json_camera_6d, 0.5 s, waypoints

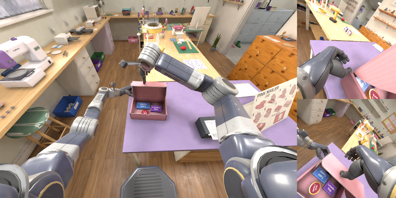R -31 -123 590, 1 58 82, -19 -80 57, 50, tips 15 14 124, 21 79 125, 4 79 125, -12 80 122, -28 82 109. L -91 -35 780, 87 47 16, -28 73 -62, 20, tips 15 -30 124, 21 -65 125, 4 -64 125, -12 -65 122, -28 -67 109. Base. Head -3 49. Camera 1427, 0 -65 -76
{"right": {"position": [-0.031, -0.123, 0.590], "rotation": [-0.981, 0.160, -0.106, -0.192, -0.799, 0.569], "gripper": 0.050, "thumb": [0.015, 0.014, 0.124], "index": [0.021, 0.079, 0.125], "middle": [0.004, 0.079, 0.125], "ring": [-0.012, 0.080, 0.122], "little": [-0.028, 0.082, 0.109]}, "left": {"position": [-0.091, -0.035, 0.780], "rotation": [0.408, -0.499, -0.765, -0.277, 0.730, -0.625], "gripper": 0.020, "thumb": [0.015, -0.030, 0.124], "index": [0.021, -0.065, 0.125], "middle": [0.004, -0.064, 0.125], "ring": [-0.012, -0.065, 0.122], "little": [-0.028, -0.067, 0.109]}, "base": [0.000, 0.000, 0.000], "head": [-0.060, 0.861]}

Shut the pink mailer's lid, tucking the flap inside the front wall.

{"right": {"position": [-0.035, -0.057, 0.602], "rotation": [-0.977, 0.174, -0.119, -0.211, -0.796, 0.568], "gripper": 0.050, "thumb": [0.015, 0.015, 0.124], "index": [0.021, 0.079, 0.125], "middle": [0.004, 0.079, 0.125], "ring": [-0.012, 0.080, 0.122], "little": [-0.028, 0.081, 0.109]}, "left": {"position": [-0.089, -0.034, 0.779], "rotation": [0.408, -0.500, -0.764, -0.274, 0.731, -0.625], "gripper": 0.021, "thumb": [0.015, -0.029, 0.124], "index": [0.021, -0.065, 0.125], "middle": [0.004, -0.064, 0.125], "ring": [-0.012, -0.065, 0.122], "little": [-0.028, -0.068, 0.109]}, "base": [0.000, -0.001, 0.000], "head": [-0.060, 0.861]}
